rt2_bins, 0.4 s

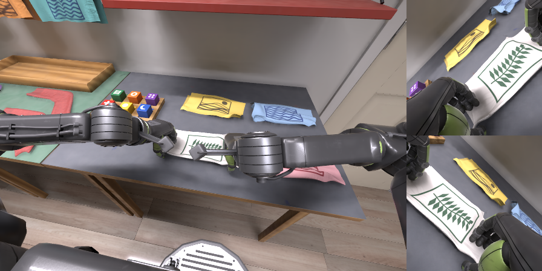R 369 -15 15, 3 1 -100, 99 15 3, 33, tips 15 23 125, 21 71 125, 4 71 125, -13 72 122, -28 74 110. L 382 181 15, 3 -1 -100, -98 22 -3, 34, tips 15 -23 124, 21 -71 125, 4 -72 125, -13 -72 121, -27 -74 109. Base. Head 10 48. Camera 98 15 421, 66 12 -74, 18 -98 0

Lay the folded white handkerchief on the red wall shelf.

0 128 128 129 128 128 128 183 128 130 128 129 127 128 128 127 128 128 125 127 129 126 128 128 128 128 128 128 128 214 129 115 125 128 134 126 128 132 127 128 133 128 128 133 128 128 128 128 128 128
